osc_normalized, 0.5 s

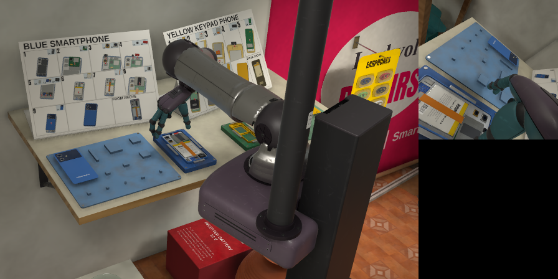R 583 -220 56, -1 1 -100, 28 96 1, 96, tips 16 -12 123, 24 104 125, 6 103 125, -10 40 66, -21 39 60. Base. Camera -525 971 1042, 53 -66 -53, -75 -66 7

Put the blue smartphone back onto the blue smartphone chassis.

[0.085, 0.239, -0.003, 0.000, 0.000, 0.000, -0.81, -0.005, 0.059, 0.011, -0.003, -0.043, 0.007, -0.002, -0.061, 0.000, 0.000, 0.000, 0.000, 0.000, 0.000, 0.000, 0.000, 0.000, 0.000]
